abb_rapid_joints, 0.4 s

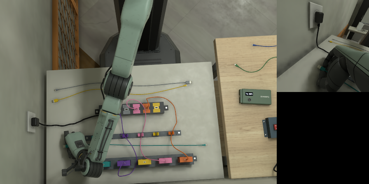R joints 21 44 35 -38 -100 155, 579 -369 847, 9 -41 -91, -98 -21 0, 9, tips 23 37 128, 23 77 130, 8 52 89, -13 48 80. Torso joints 697. Base. Camera 627 -53 2269, -20 1 -98, 5 100 0
MoveAbsJ [21.3,44.3,34.8,-38.4,-99.9,155.2], vmax, fine, tool0;
g_MoveTo 8.6;
Set_thumb [22.5,36.6,127.8];
Set_index [23.5,76.5,130.0];
Set_middle [7.9,52.0,89.3];
Set_ring [-13.4,48.5,79.7];
Set_torso [697.3];
Set_base [0.0,0.0,0.0];

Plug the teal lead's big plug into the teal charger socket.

MoveAbsJ [21.4,44.8,33.3,-38.3,-99.2,155.6], vmax, fine, tool0;
g_MoveTo 3.4;
Set_thumb [22.5,39.6,128.8];
Set_index [24.2,71.5,130.7];
Set_middle [7.9,52.0,89.4];
Set_ring [-13.5,48.3,79.0];
